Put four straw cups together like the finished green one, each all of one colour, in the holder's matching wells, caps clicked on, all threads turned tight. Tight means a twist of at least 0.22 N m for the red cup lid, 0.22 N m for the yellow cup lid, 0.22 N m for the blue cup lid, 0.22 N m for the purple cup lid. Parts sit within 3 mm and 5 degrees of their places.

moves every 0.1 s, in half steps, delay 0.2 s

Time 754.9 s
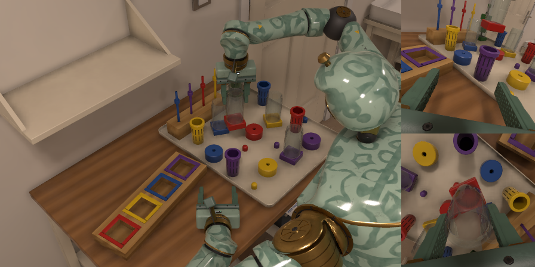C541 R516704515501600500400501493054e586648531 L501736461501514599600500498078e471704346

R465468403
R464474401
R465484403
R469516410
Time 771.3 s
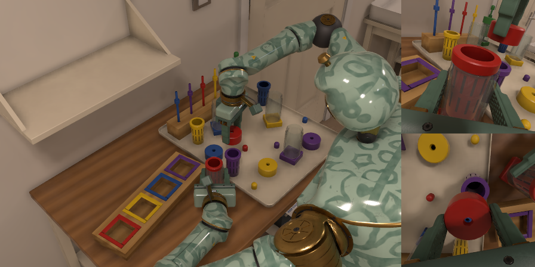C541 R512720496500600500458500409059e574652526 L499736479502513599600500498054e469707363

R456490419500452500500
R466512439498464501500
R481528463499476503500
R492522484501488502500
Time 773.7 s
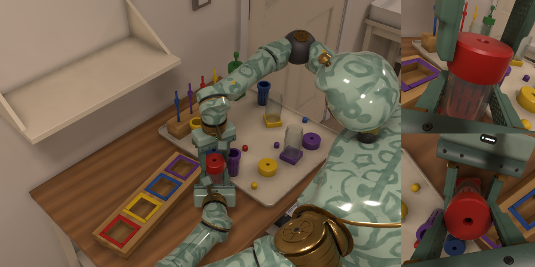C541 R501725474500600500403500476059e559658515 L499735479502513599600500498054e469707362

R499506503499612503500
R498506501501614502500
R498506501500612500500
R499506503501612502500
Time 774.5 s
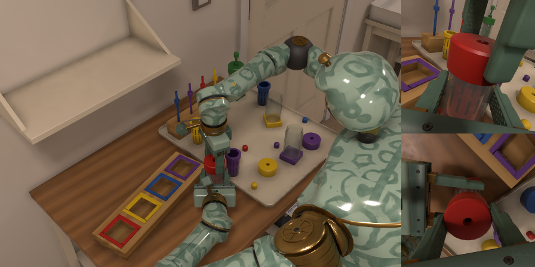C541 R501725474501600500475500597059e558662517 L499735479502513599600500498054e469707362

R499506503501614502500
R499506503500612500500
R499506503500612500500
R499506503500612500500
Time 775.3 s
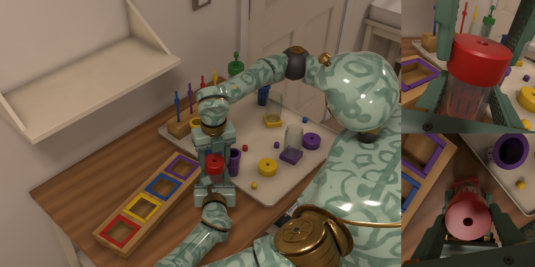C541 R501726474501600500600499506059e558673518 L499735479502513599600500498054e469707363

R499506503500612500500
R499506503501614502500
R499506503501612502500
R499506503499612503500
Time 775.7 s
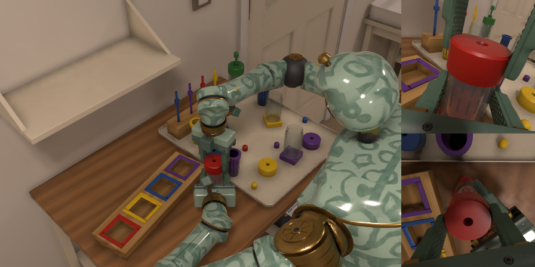C541 R501726474501600500572499430059e558678517 L499735479502513599600500498054e469707363

R499506503499606503500
R499506503500568500500
hold
hold
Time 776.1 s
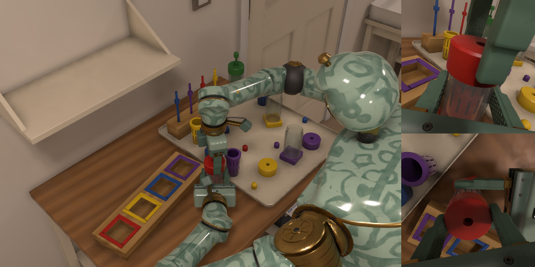C541 R501726474500600499511499401059e558684517 L499735479502513599600500498054e469707362

hold
R500500500500500500500
hold
hold
hold
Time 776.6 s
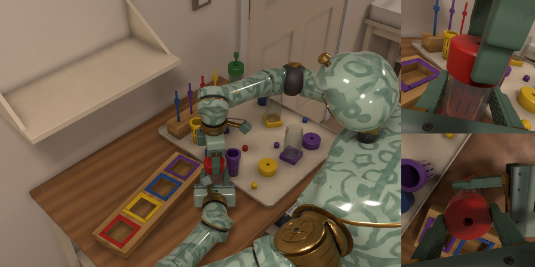C541 R501726474500600499510499400059e558684517 L499735479502513599600500498054e469707362

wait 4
R500498500500500500510
hold
hold
R502500499
R502500499500490500500
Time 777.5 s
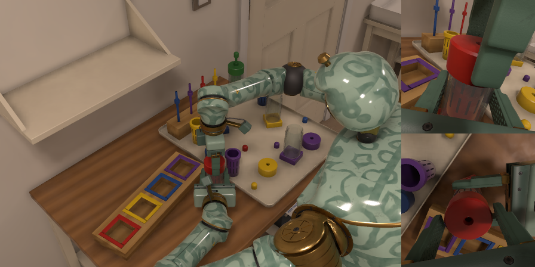C541 R500726474500600499510499400069e558683517 L499735479501513599600500498054e469707362

R500504500501448502500
R501504502501406502500
R501502502503386501500
R502500499502382499500
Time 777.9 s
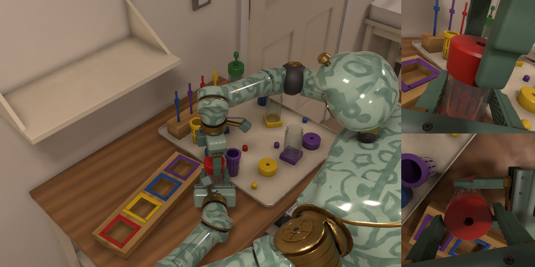C541 R501726474500600499535499406069e558681517 L499735479501513599600500498054e469707362

R502498499500382500500
R500498500500384500500
R500500500501384502500
R500500500500384500500
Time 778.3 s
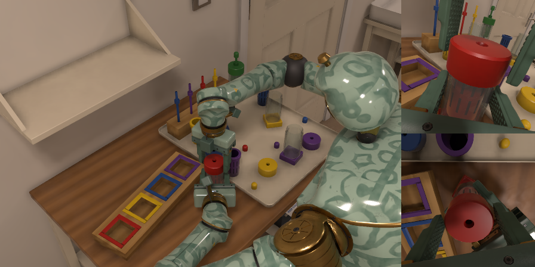C541 R501727475501600500594499467069e558674518 L499735479502513599600500498054e469707362

R502498499500382500500
R502498499500382500500
R500498500501382502500
R500498500501384502500
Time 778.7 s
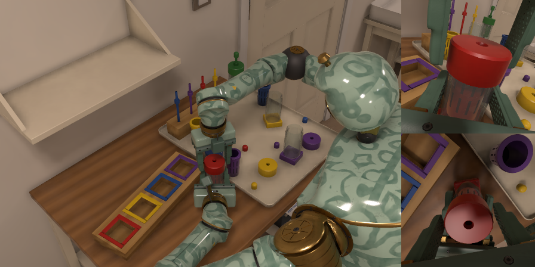C541 R501727475501600500586499551069e558669517 L499735479502513599600500498054e469707362

R502500499500384500500
R500500500500382500500e498488496
R500498500500382500500
R500498500500384500500
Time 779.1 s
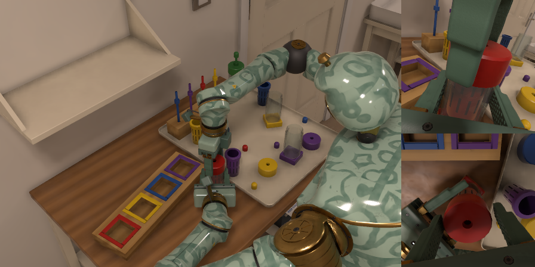C541 R501727475500600500527499596069e558665517 L499735479502513599600500498054e469707362

R502498499501384502500
R500498500501382502500
R502500499500382500500
R500500500500384500500
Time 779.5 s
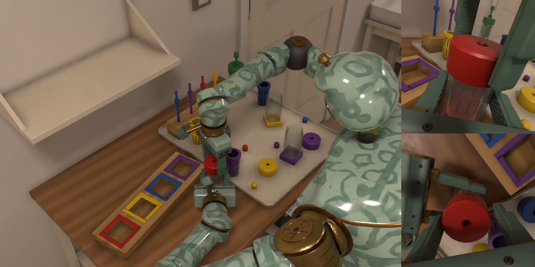C541 R501726475500600501434499575069e559661516 L499735479502513599600500498054e469707362

R500498500500382500500
R502498499500382500500
R502500499501384502500
R500500500501384502500
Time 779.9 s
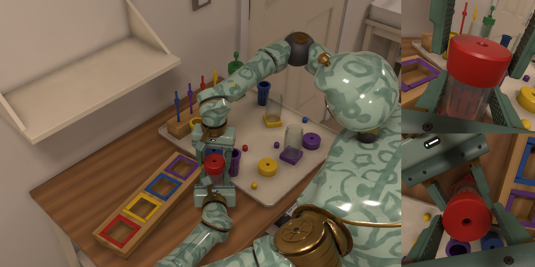C541 R500727475500600500400500497069e559658516 L499735479502513599600500498054e469707362

R500498500502382499500
R499498498502382499500
R500500500500384500500
R503500501500392500500
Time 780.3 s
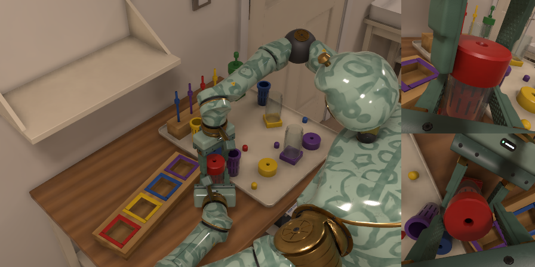C541 R500726475499600500438499421069e559655515 L499735479502513599600500498054e469707362

R502498499500422500500
R501498497500454500486
R500500500500480500500
hold
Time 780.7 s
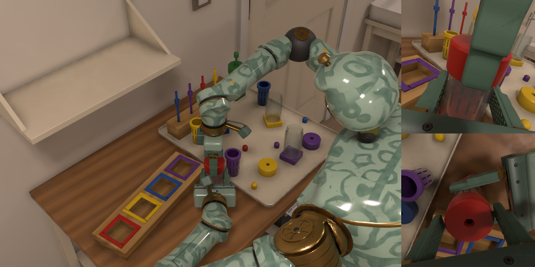C541 R501727474500600499501499400069e559654514 L499735479502513599600500498054e469707362

R501500502
hold
R501500502503500501500
hold
hold
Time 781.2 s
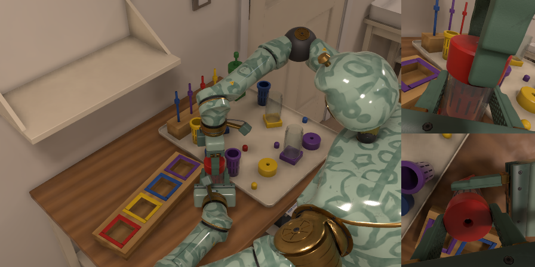C541 R501726474500600499507499400059e559654514 L499735479502513599600500498054e469707363

R501500502502508499500
R501500502502544499500 L499500498500494500500
R501500502500584500500 L499500498500488500500
R501500502500604500500 L497500499498486501500
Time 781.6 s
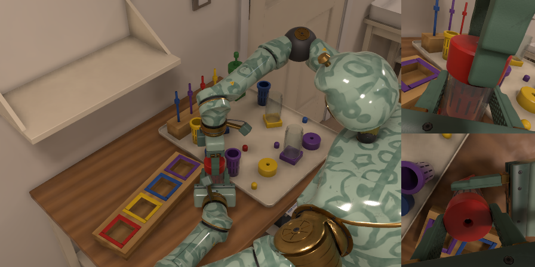C541 R501726474500600499501499400059e559654514 L499735479501513599600500499054e469707363

R500500500500608500500e501514506 L497500499498486501500
R500500500500608500500 L496500497500486500500
R500500500500606500500 L499500498500486500500
R500500500500606500500 L497498499500486500500
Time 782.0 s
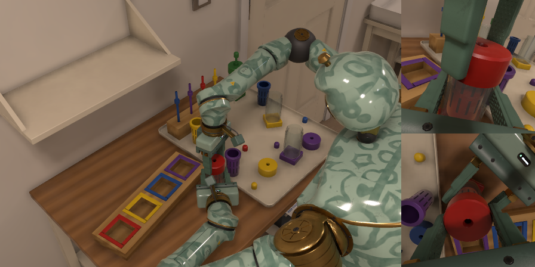C541 R501727475500600499432499427059e559657515 L499736479491514599600500509054e470710364

R500500500500608500500 L497498499500486500500
R500500500500608500500 L499500498500486500500
R501500502501606502500 L499500498500486500500
R501500502501606502500 L499500498500488500500
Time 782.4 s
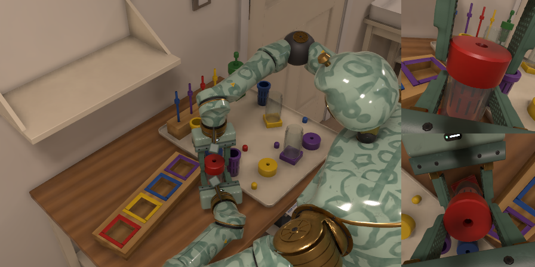C541 R500727475500600500401500488059e559658515 L498736479482514597598500518054e471712366

R500500500501606502500 L499500498500488500500
R500500500501606502500 L499500498500486500500
R498500501501606502500 L499498498500486500500
R499500503499606503500e502524508 L499498498499486498500
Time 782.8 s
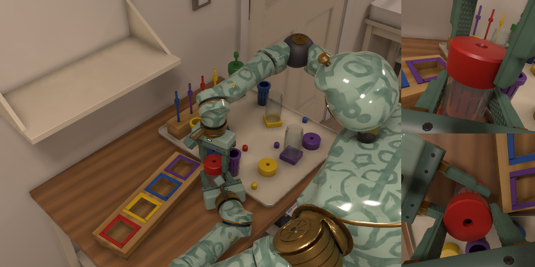C541 R501727474501600501428500570059e558661516 L498736478472513595596501528054e474717368

R499500503501606502500 L499498498499486498500
R500500500501608502500 L501498497500486500500e512516514
R500502500501608502500 L500498496502488499500
R500502500501606502500 L501498497500492500500
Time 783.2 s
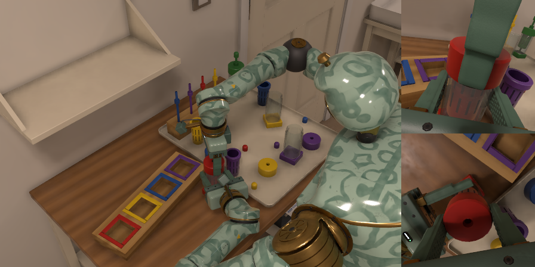C541 R501727475501600500499500600059e558665517 L497736479462514591592500538054e477721371

R501500502500606500500
R501502502500606500500
R500502500500608500500
R500502500500608500500 L501500497502500499500
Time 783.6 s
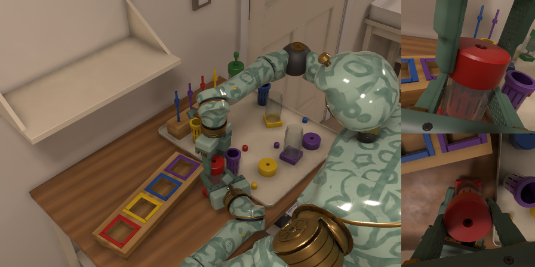C541 R501727474500600500571500570059e558669518 L497736478458514589590501543054e478722372

R500502500498606501500
R499502503498606501500
R499502503498606501500
R499502503501606502500e501534502
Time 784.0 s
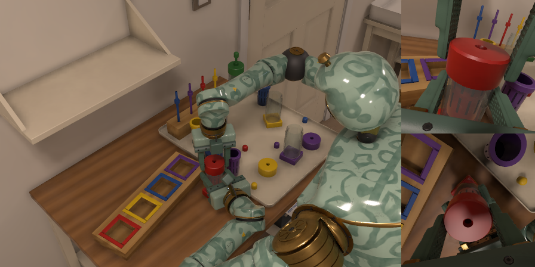C541 R501727474501600500600499498059e558674518 L497736478458514590590501543054e478722372

R501502502501606502500
R500502500501606502500
R499502503501604502500
R499502503501586502500
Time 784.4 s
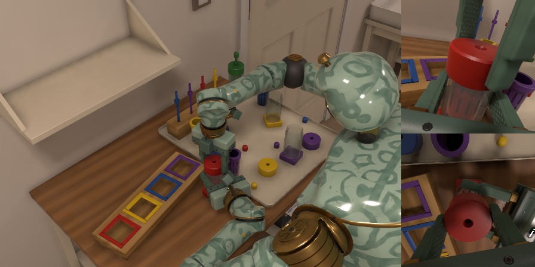C541 R501727474501600499569499428059e558680517 L497736478458513590590501543054e478723372

R501502502501564502500
R501502502501534502500
R501500502501512502500
hold
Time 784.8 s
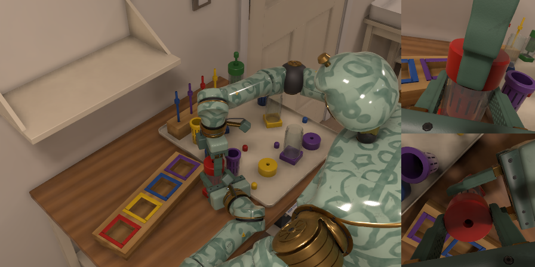C541 R501727474500600499519499402059e558683517 L497736478458513590590500543054e478723372

hold
R500500500500502500500 L501498497500494500500
R498500501500506500500 L499498498500490500500
L499498498500488500500
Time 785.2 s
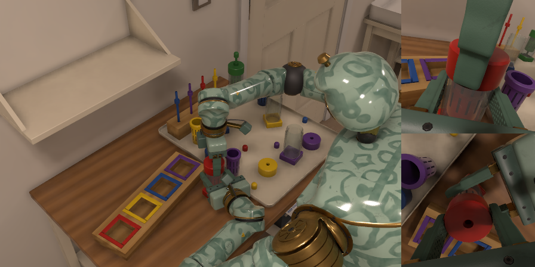C541 R501727474500600499517499401059e558684517 L497736478458514590590500543054e478723372

R500502500 L498500496500488500500
hold
hold
hold
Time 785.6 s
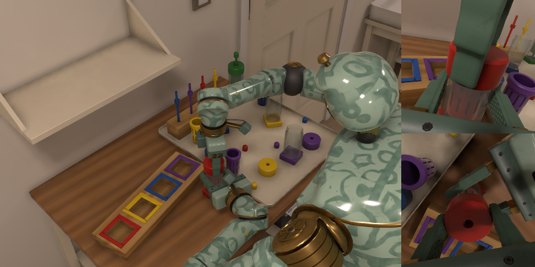C541 R501727475500600499515499401059e558684517 L497736478452513587588500548053e480725373

R500500500502502499514
hold
hold
hold
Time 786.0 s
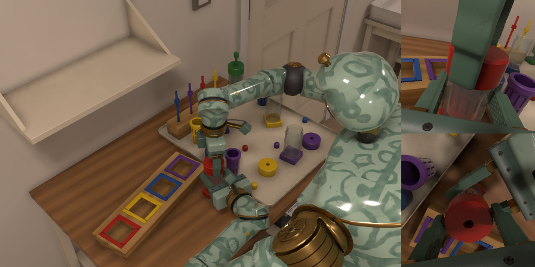C541 R500728475501600500515499401073e558683517 L497736478451513586587500549053e481726373

R502482499
R501452502501502502500
R501436524501506506500
R501444563502510508500
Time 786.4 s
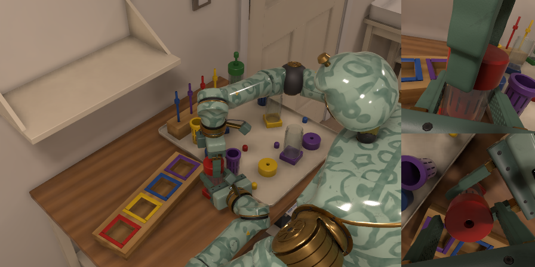C541 R501725475500600500514500401073e558681517 L497736478451513586587500549053e481726373

R502466594505514509500
R499484606506518512500
R498496609506522515460
R501502610504524516460
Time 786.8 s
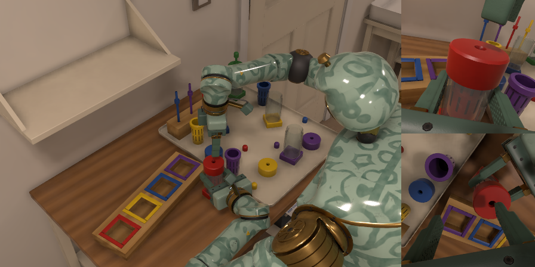C541 R501715489494600502505503400073e566676525 L497736478451513586587501549053e481726373

R502504612505524518472
R499504611505524518500
R498504609505524518500
R498504609503522519500
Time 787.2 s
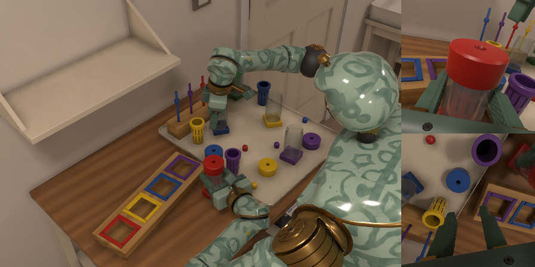C541 R500716513482598507487505401030e578679533 L497736478451513586587501549053e481726373

R499504611503522519500
R499502611503522519500
R500504608502520517500
R502504607501518515500
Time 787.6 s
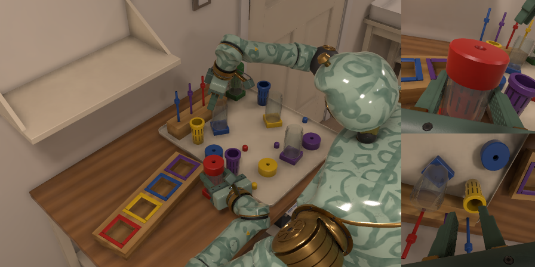C541 R500717537472595513470504405030e586683536 L497736478451513586587501549053e481726373

R500502595500514513500
R501502576501510511500
R500502547502506508500
R499500521
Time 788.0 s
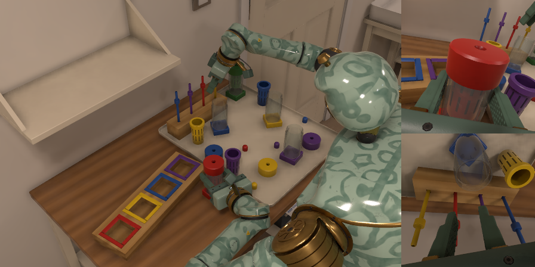C541 R500718557464592517460501408030e589685537 L497736478451513586587501549053e481726373

hold
hold
hold
hold
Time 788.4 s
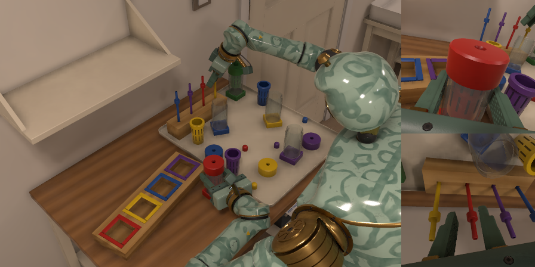C541 R500718563462591518457500410030e589686537 L497736478451513586587500549053e481726373

R499498498
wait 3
R483502507
R468504512
R464504514
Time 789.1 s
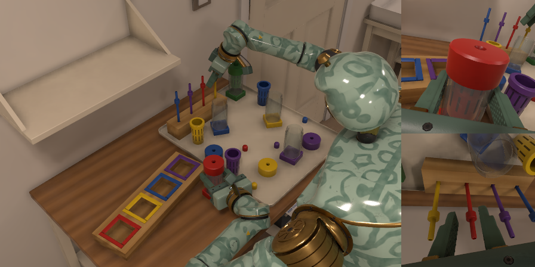C541 R500718563462591518457500410030e588686537 L497736478451513586587501549053e481726373

R471502513500500500500
R480502510
R489500506
hold
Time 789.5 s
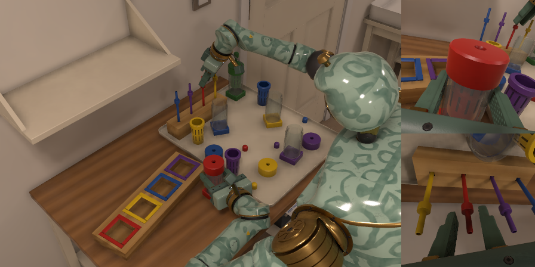C541 R493719566462591518457500410030e581684534 L497736478451513586587500549053e481726373

R500498500
R500498500500500500470
hold
hold
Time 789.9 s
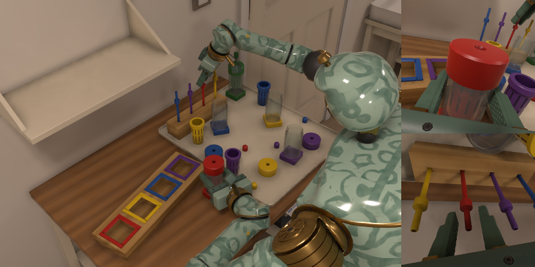C541 R492719567462591518457500410029e579684533 L497736478451513586587500549053e481726373

hold
R502496499
R502474499
R500450500
R500442500
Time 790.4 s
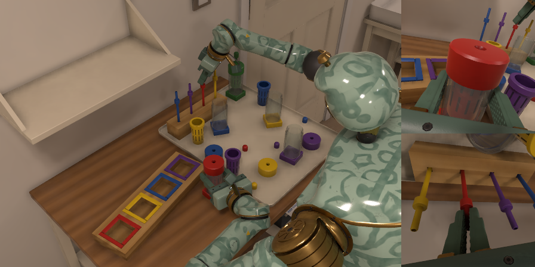C541 R492718567462591518457500410007e579683533 L497736478451513586587500549053e481726373

R502446499
R507460496
R511470492
R510456488500494500500
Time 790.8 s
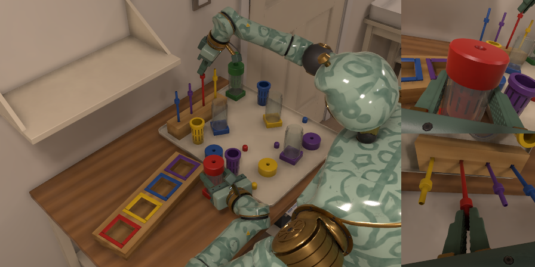C541 R492707567462591518457500410007e578676533 L497736478451513586587500549053e481726373

R505432479500486500500
R502422452500478500500
R503428424500474500500
R506448404499470498500
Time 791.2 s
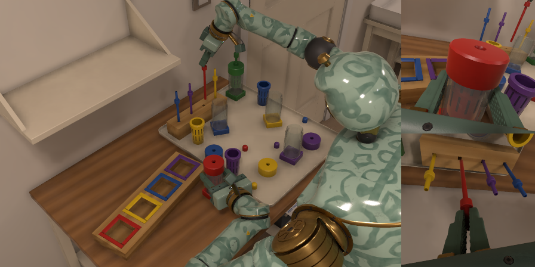C541 R494696563461591516464500407007e580670534 L497736478451513586587500549053e481726373

R507468393499468498500
R508484385497466499500
R508490381498464501500
R508492381500462500500
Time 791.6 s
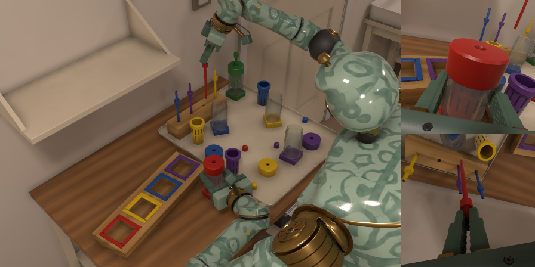C541 R495686542458591507485501401007e582668535 L497736478451513586587500549053e481726373

R508494381499462498500
R508494381499462498500
R510494380497462499500
R510492380497464499500
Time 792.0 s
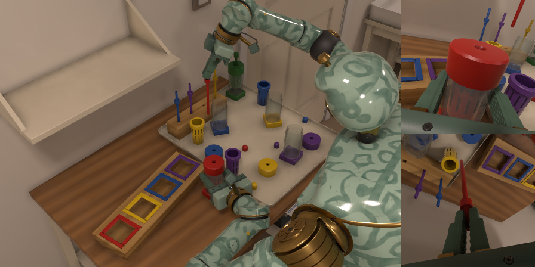C541 R496684517458591495512501401007e580668534 L497736478451513586587500549053e481726373

R508494381500466500500
R509496383500470500500
R510500389497474499500
R507510410497478499500
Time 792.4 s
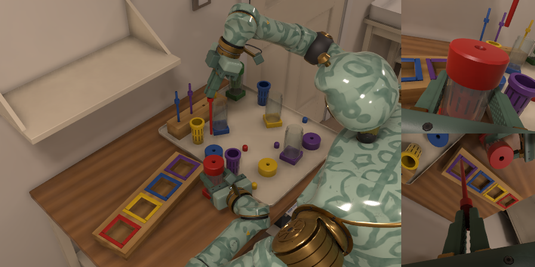C541 R498682492461591485537501407007e573668530 L497736478451513586587500549053e481726373

R505518436498486501500
R503512467500492500500
R501504488
hold
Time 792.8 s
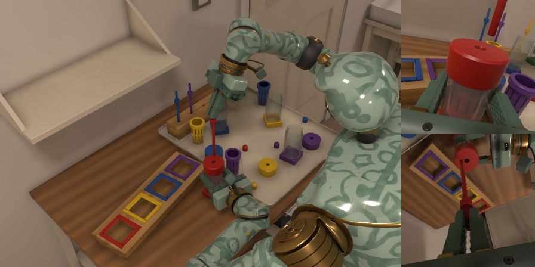C541 R499685475463591479549500413007e568670526 L497736478451513586587500549053e481726373

hold
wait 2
R498498496
R496498493
R497502495
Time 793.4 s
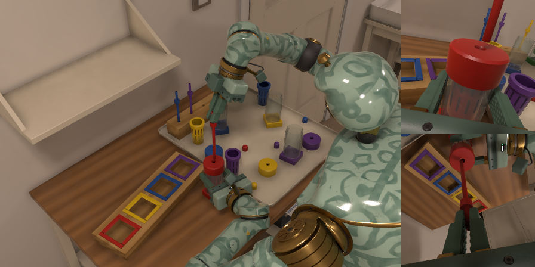C541 R499685474464591479550500413007e568670526 L497736478451513586587500549053e481726373

R499506498
R502512499
R502518499
R500530500
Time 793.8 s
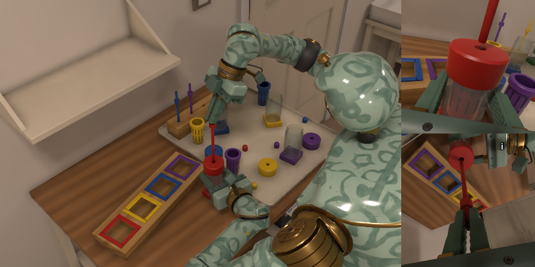C541 R499686474464591479550500413007e567670526 L497736478451513586587500549053e481726373

R500544500
R500566500
R500584500
R500592500
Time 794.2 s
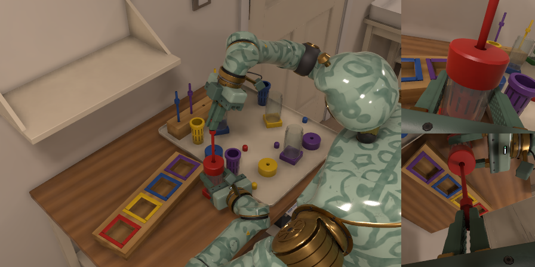C541 R499692474464591479550500413007e568675526 L497736478451513586587500549053e481726373

R502590499
R502570499
R500548500
R500524500
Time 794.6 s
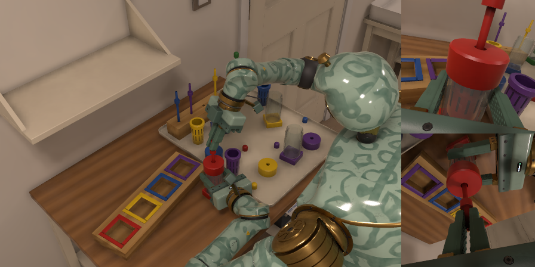C541 R499713474464591479550500413007e571689527 L497736478451513586587500549053e481726373

hold
hold
R502500499498500501526
hold
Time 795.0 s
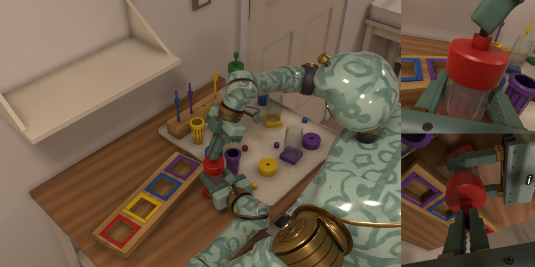C541 R499718474464591479550500413007e572691527 L497736478451513586587500549053e481726373

R500498500
hold
R500494500
R503470501502500499500
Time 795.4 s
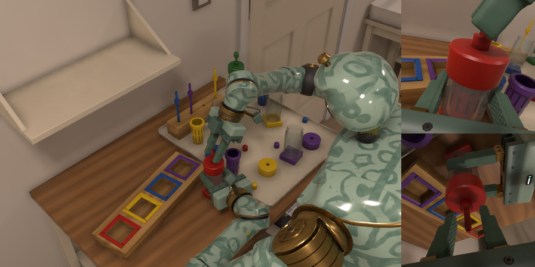C541 R499718474464591478550499413033e572692527 L497736478451513586587500549053e481726373

R506448508504498498500
R521458536507490496500
R541484569512484494500
R552510586515480490500
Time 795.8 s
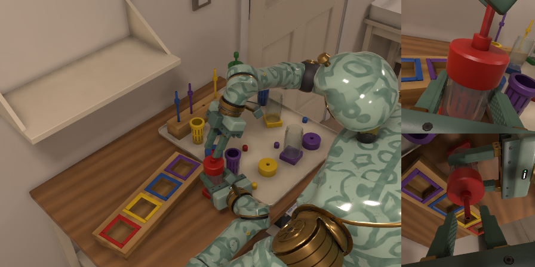C541 R500711475465591480551501414033e573686529 L497736478451513586587500549053e481726373

R552526586516478487500
R549536585516474487500
R549538585518472486500
R550542582517472485500
